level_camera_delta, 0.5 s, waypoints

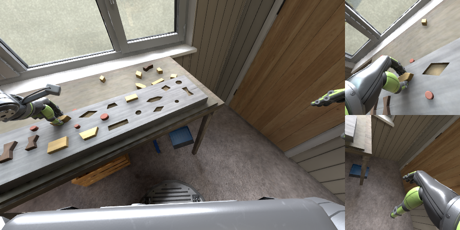R 458 264 204, 0 100 1, 12 -1 99, 96, tips 15 -12 123, 21 106 124, 4 106 125, -13 107 122, -28 104 102. L -438 355 268, -4 100 5, 60 6 -80, 15, tips 14 -30 124, 23 -60 125, 7 -60 124, -10 -43 56, -22 -42 51. Base. Head -2 51. Camera 425, 0 78 63, 100 0 0

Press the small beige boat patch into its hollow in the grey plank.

R499500502500500500500 L500500501499500500485t504469488i498512496m498512495r500501500l500500500 B500500500
